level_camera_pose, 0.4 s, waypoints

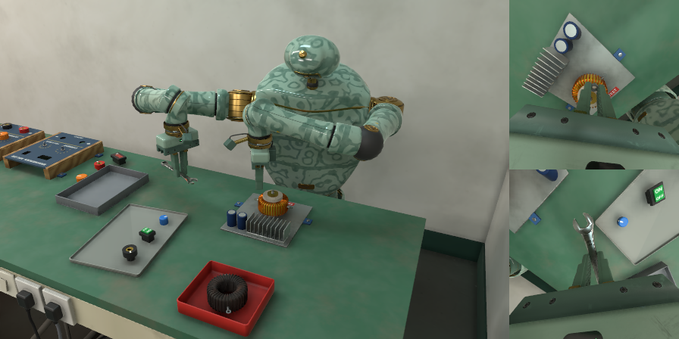R -213 563 1098, 0 100 0, -76 0 -66, 13. L 14 590 1075, 0 100 1, -4 -1 100, 12. Base. Camera 694, 0 45 89, 100 0 0
R447641524500600500424500434013 L504647519500600501496499600012 B500500500

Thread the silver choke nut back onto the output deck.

R447641524500600500424500435000 L507648519500600500496500600000
